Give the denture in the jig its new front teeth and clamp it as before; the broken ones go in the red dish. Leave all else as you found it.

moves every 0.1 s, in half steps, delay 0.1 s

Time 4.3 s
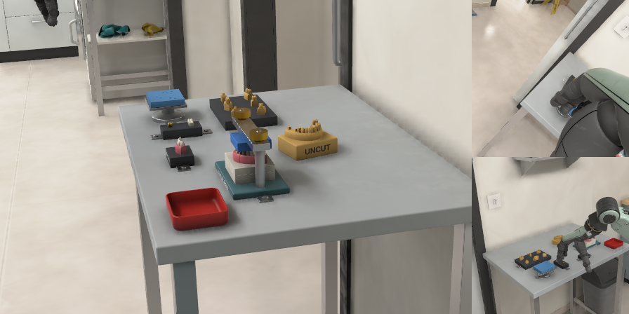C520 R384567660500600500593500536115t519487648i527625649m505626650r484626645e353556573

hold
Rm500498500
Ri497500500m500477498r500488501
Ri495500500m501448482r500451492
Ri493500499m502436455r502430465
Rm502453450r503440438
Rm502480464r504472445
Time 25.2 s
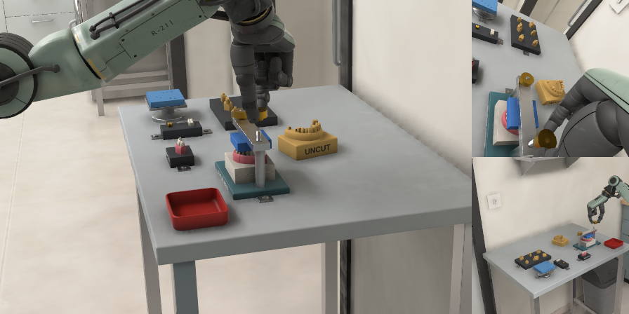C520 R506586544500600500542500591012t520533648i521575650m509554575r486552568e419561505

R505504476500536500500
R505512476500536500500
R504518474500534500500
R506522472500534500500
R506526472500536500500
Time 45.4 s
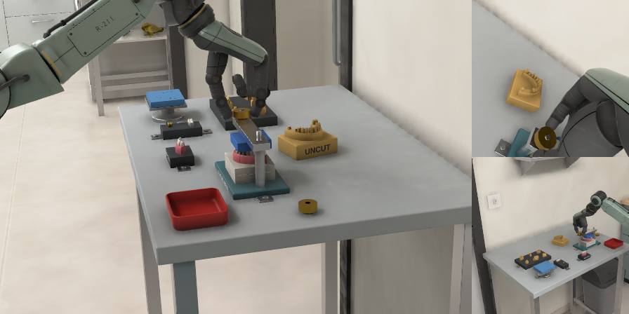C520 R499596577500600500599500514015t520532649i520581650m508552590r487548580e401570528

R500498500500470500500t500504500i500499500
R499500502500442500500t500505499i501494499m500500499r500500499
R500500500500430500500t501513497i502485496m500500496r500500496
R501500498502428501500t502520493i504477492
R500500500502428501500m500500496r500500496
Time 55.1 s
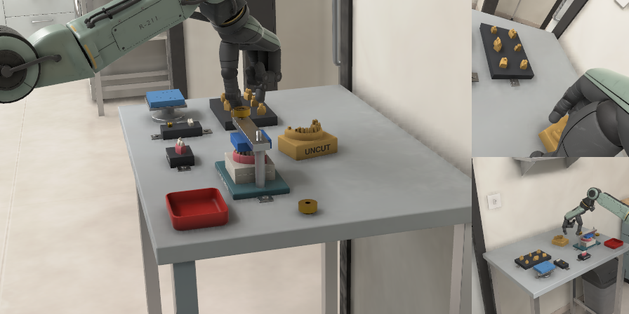C520 R501595587500600500557500582033t525522649i519596650m507552590r487548579e413562526

R502502474t498493500
R510502475t494496500
R520500480t492499499
R527498487t492501499
R530498497t492504499
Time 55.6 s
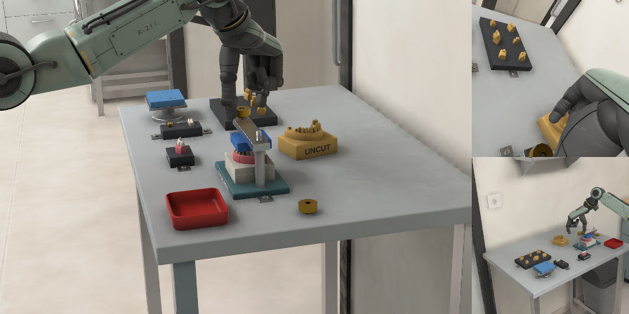C520 R505595581500600500558500582045t521510648i519596650m507552590r487548579e414561523

R529498508t493507499
R522498518t496508500
R510498527t499508500
R497500528t502506500
R486500527t505505500
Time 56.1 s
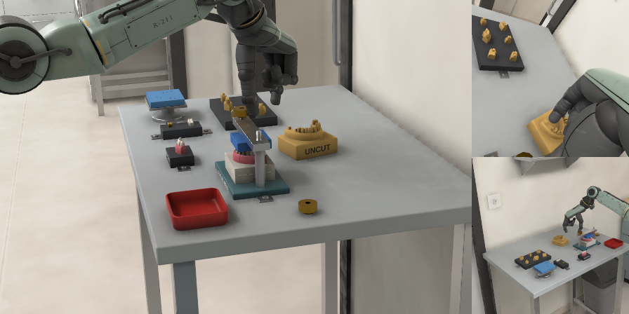C520 R509595586500600500557500582038t510517648i519596650m507552590r487548579e418557526

R477500525t508504501
R469500519t511502501
R463502510t514498502
R462504497t515492502
R474506481t510487502
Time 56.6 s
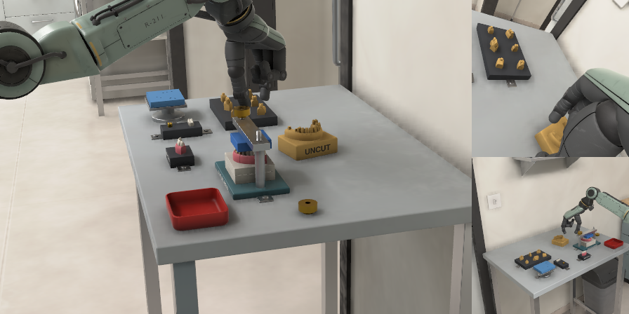C520 R502595589500600500557500582029t522526648i519596650m507552590r487548579e414561527

R488504472t504488501
R502500474t497495500
R512502477t494499500
R512500484t493501500
Rt493504499
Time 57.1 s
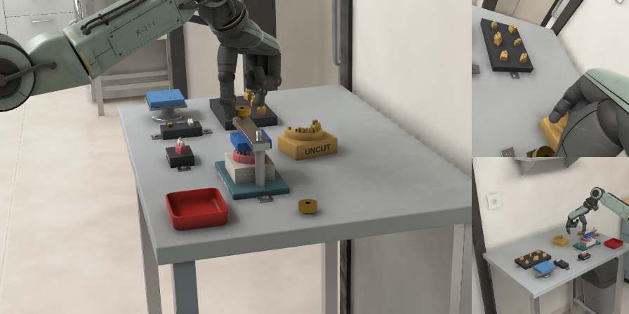C520 R502595582500600500558500582042t522512649i519596650m507552590r487548579e413563523

hold
R503500502t497506499
Rt498507500
Rt499508500
Rt501508500
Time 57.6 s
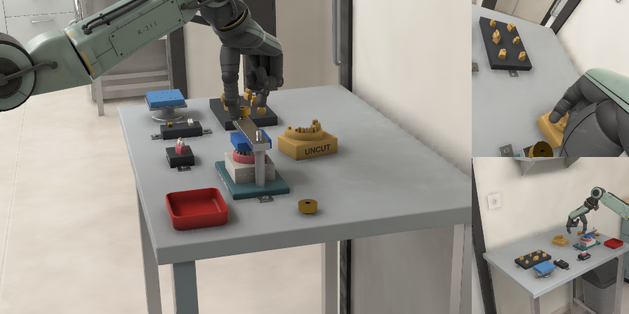C520 R503595582500600500558500582042t516513648i519596650m507552590r487548579e413562523

Rt502509500
R495500496500508500500t503502500i500497500
R487500483500524500500t503501500i500493500
R482500477500534500500i500490500
R484500481500536500500t501498500i500489500
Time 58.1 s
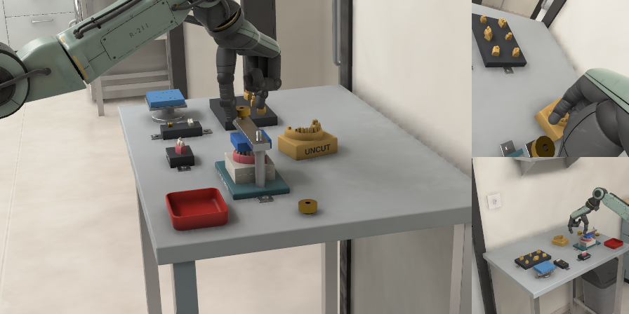C520 R501595578500600500569500572037t519515649i520590650m507552590r487548579e408567522

R491500489500526500500t501506500i501498500m500500499
R496500495500512500500t500502500i500499500m501500500
Rt500505500i500498500
Rt500505500i500496500m500500501
Rt500509500i500495500
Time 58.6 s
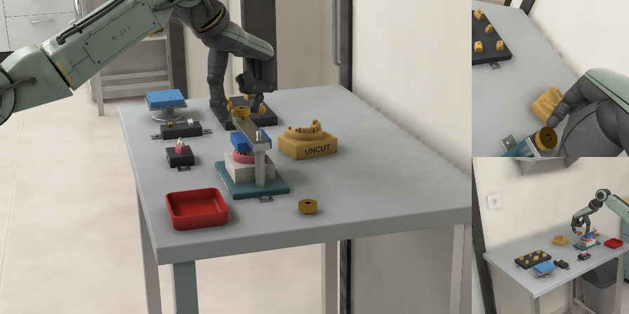C520 R499595577500600501578500563029t519520649i520584650m508552589r487548579e405569522

Rt500511500i500495500
Rt500511500i500495500
Rt500511500i500495500
Rt500501499i500496499m500500499
Rt500503498i501491497m500500497r500500497
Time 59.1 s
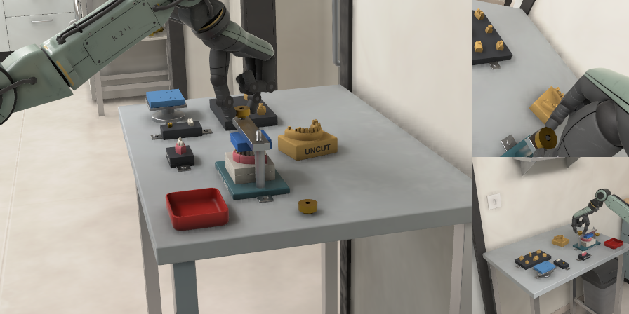C520 R499595577500600501578500563013t519533648i520579650m508552589r487548579e405569522

Rt501507497i502486496m500499496r500500496
Rt501509498i502486496m500500496
Rt501509498i502485496m500500496r500500497
Rt501510498m500500496r500500497
R498498499m500500496r500500497
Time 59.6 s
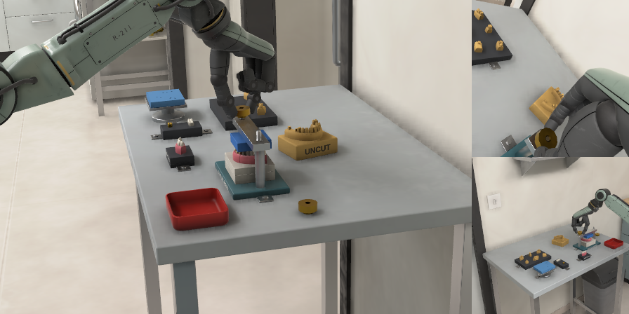C520 R500595577500600501578500563010t520535647i521576650m508552583r487549573e406569522

R498494499m500500496r500501497
R498492499500484500500m500500496r500501497
R498494499498454499500m500500496r500501497
R498496499500432500500
R498496499502424501500m500501498r500501498
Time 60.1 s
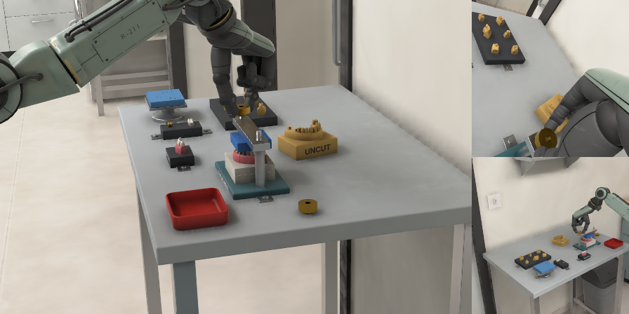C520 R499594577500600500556500583010t519535647i521576650m508552577r487550569e411565521

R498496499502424501500
R498496499500426500500
R498484499500450500500m500501499r500501499
R498470499502480501500
R498468503502502501500
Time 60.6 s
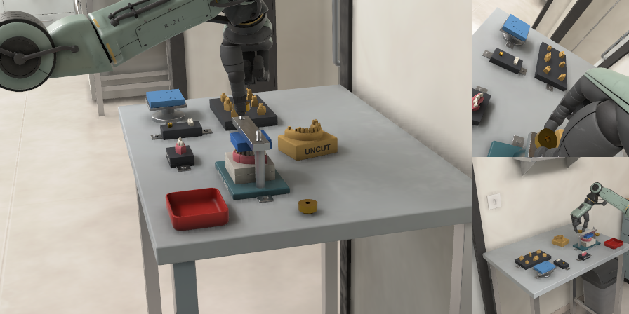C520 R499590577500600500508500600012t519534648i521576650m508554576r487551568e423554521

R497472510500516500500
R495480521500524500500
R494490528500530500500
R492500531500534500500
R491506533500534500500
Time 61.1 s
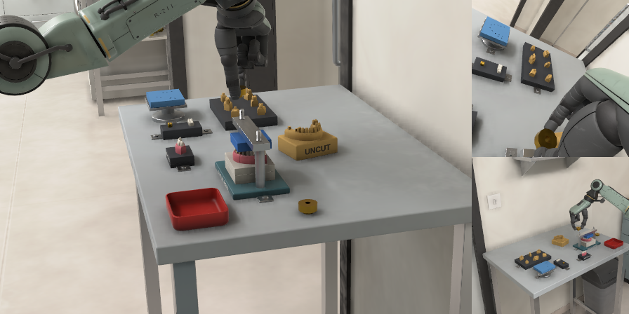C520 R498587583500600500531500595012t519534648i521575650m508554576r487551567e418558523

R489512532500532500500
R491520533500532500500
R491532533500534500500
R493542534498534499500
R492560531498532499500
